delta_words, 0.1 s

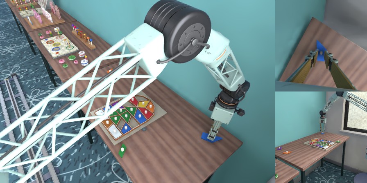R 402 823 589, 0 100 0, -51 0 -86, 29. Base. Camera 863, 0 66 75, 100 0 0

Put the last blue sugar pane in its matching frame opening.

R down 3 tipaway 0 B500500500
